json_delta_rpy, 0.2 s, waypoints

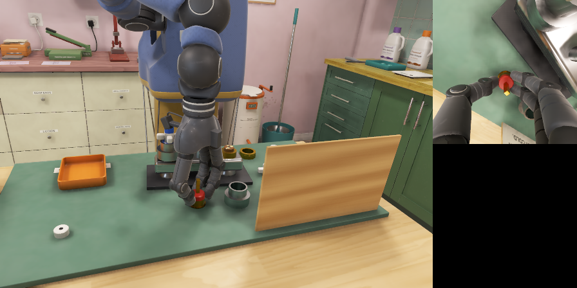R 816 -147 43, -2 2 -100, -66 75 3, 21, tips 0 -23 176, 15 20 178, -15 21 178. Base. Camera 1365 -271 410, -88 26 -41, 25 97 6

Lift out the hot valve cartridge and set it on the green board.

{"arm": {"position": {"x": 0.1, "y": 0.1, "z": -0.6}, "grip": 0.18, "thumb": {"thumb_x": 0.0, "thumb_y": -4.0, "thumb_z": 0.1}, "index": {"index_x": 0.0, "index_y": 4.1, "index_z": 0.2}, "middle": {"middle_x": 0.0, "middle_y": 3.9, "middle_z": 0.2}}}
